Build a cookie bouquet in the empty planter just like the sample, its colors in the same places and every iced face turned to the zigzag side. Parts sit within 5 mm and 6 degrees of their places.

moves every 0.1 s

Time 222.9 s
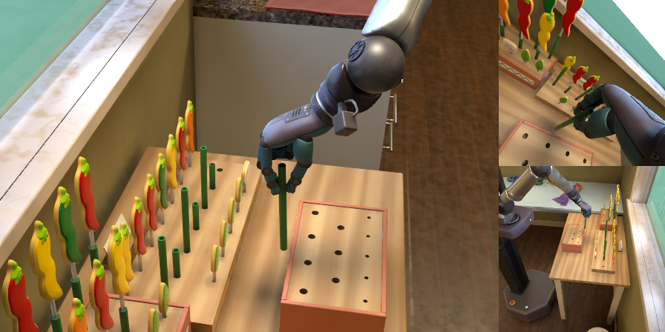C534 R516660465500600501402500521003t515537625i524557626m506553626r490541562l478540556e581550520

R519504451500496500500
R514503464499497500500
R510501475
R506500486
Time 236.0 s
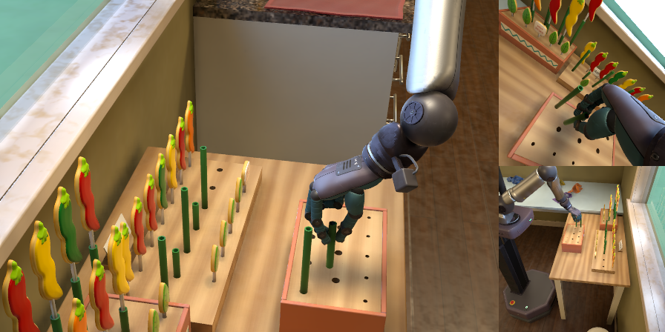C534 R535676459500600499401500517004t514536625i523555625m506554625r490541562l479540556e574558514

R511509499
R512513499
R508514499
R505512501
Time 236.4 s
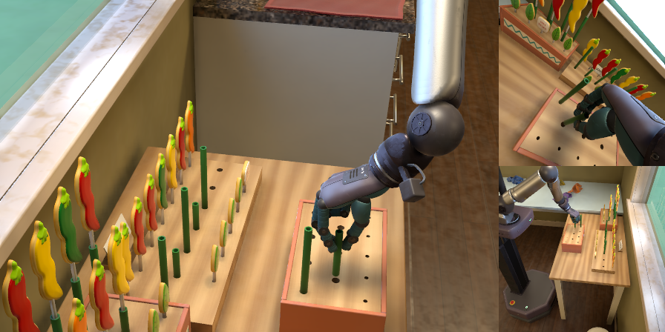C534 R537680458500600499401500517004t514536625i523555625m506554625r490541562l479540556e572560513

R503510501
R502507501
R501507500
R501506500
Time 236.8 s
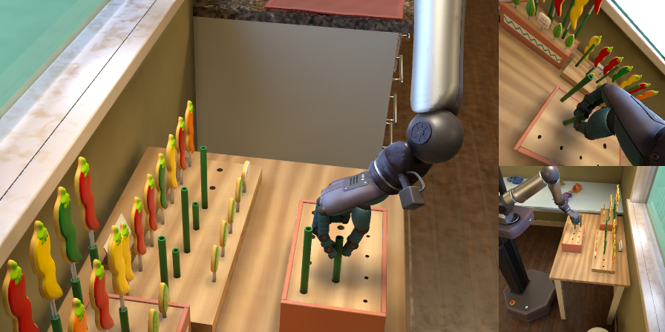C534 R538683458500600499401500517004t514536625i523555625m506554625r490541562l479540556e571562512

R501506500
R501504501
hold
Rt502504499i500497499
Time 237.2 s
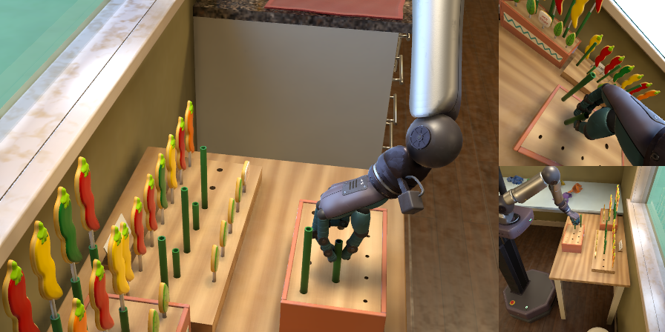C534 R538684458500600499401500517004t514536625i524555625m506554625r490541562l479540556e570564512

hold
hold
hold
hold
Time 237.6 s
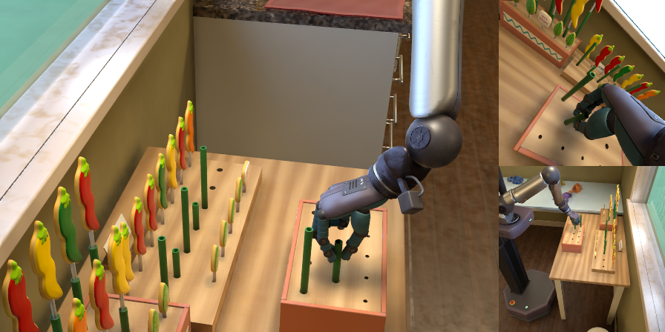C534 R537684458500600499401500517004t515536625i524555625m506554625r490541562l479540556e570564512

R501506501
R501513501500500499500
R500519501
R500520501499500499500
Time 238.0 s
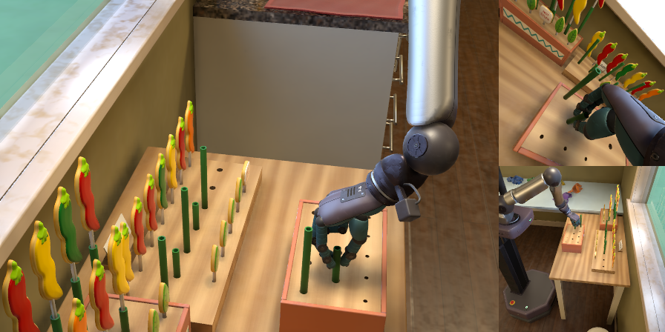C534 R537689458501600499401501517004t515536625i524555625m506554625r490541562l479540556e569566511

R501517501
R501512501
R501507501
hold
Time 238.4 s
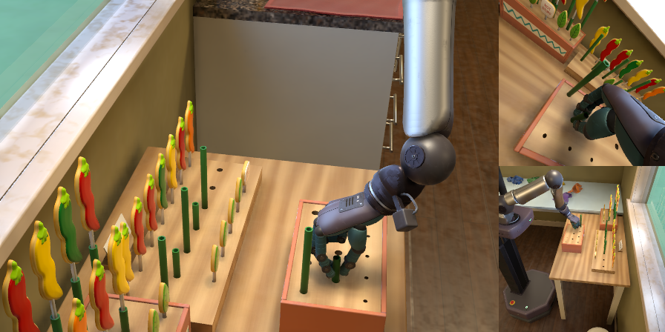C534 R537693458502600498401502517004t515535625i524555625m506554625r490541562l479540556e567570510

hold
hold
Rt501504499i499498500
R501500501t500501500i500499500
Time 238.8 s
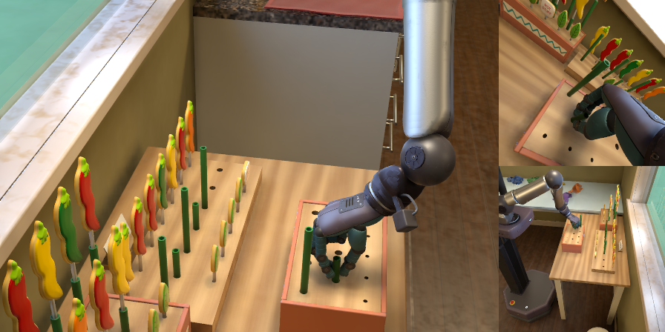C534 R537693458501600498401502517004t515535625i524555626m506554625r490541562l479540556e567570510

Rt500499500i500501500m500501500
Rt500497500i500503500m500504500
R501500501t500495499i500506499m500506500
Rt500490499i500512499m500511500r500500502l500500502
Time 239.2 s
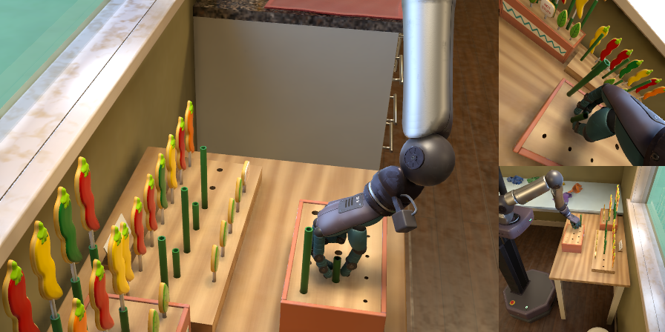C534 R537693458501600499401502517013t515531624i524559625m506558625r490541562l479540556e567570510

Rt500494500i500509500m500509501
Rt500497500r500500502
Rm500503500r500500502l500500502
Rt500501500
R501497501r500500502
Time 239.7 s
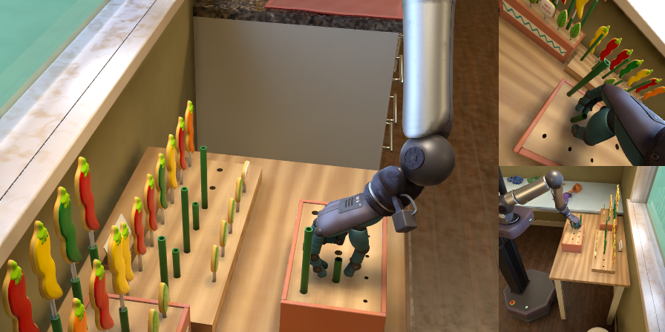C534 R537693458501600499401502517025t515526624i524567625m506567625r490541565l478539559e566570510

R501489501r500499501
R501478501e508485507
R500463502e514473511
R498452505500501500500e520465514
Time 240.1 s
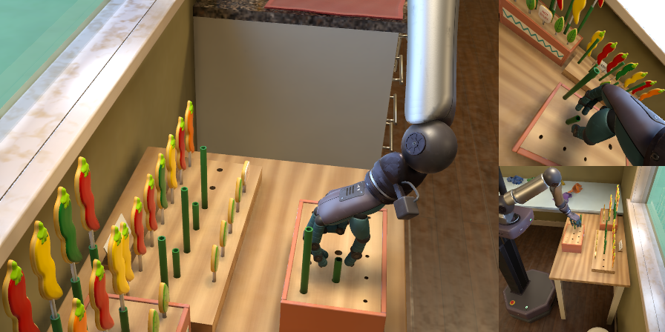C534 R537686459501600499401502517025t515527624i524567625m506567625r490540566l478539559e569566512

R489448514500503500500e524461519
R479452526500505500500e525465524
R468464538500506500500e521475528
R460476547500507500500e515485529
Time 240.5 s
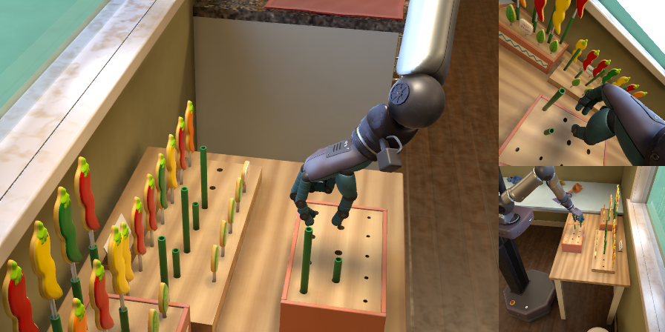C534 R532673465501600499402501521025t515527624i524567625m506567625r490540566l478539559e576555519

R456487551500507500500e508495528
R455493553501507500500e504501526
R454495554501507501500
R454496554501507501500
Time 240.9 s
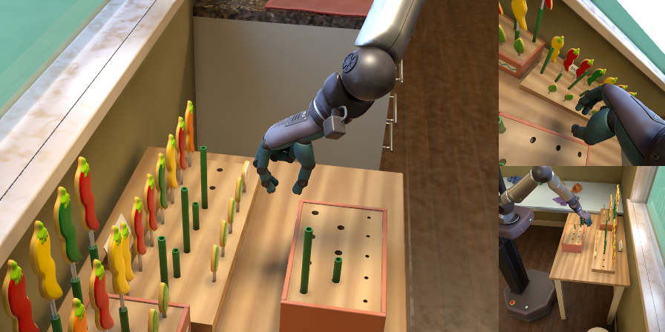C534 R515669484501600499405501530025t515527624i524567625m506567625r490540566l478539559e579554528

R454497554500507501500
R454497555500507501500
R454498555500508501500
R454497554501507501500
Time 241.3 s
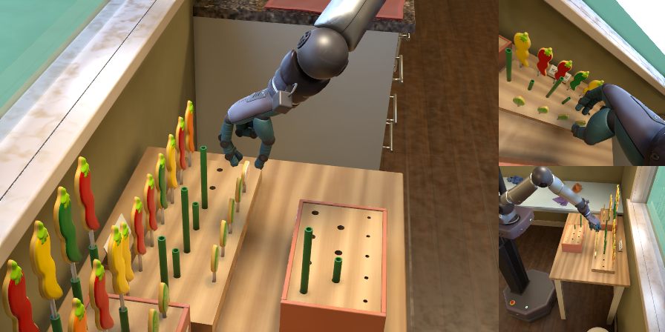C534 R500669501501600499407501537025t515527624i524567625m506567625r490540566l478539559e578557535

R455498554501507501500
R456499553501507501500
R461502547500506501500
R467506540500506501500
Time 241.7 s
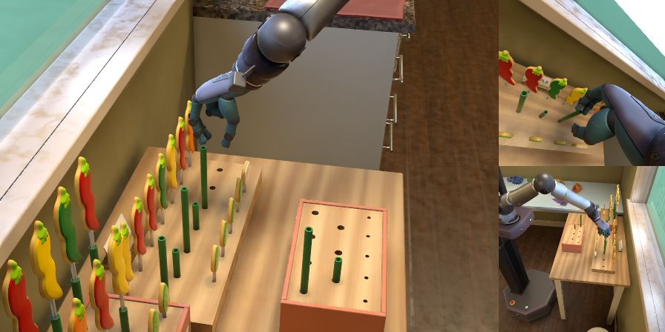C534 R486669517500600500410500544025t515527624i524567625m506567625r490540566l478539559e576563540

R478510528
R487512517500503500500
R495509508
hold
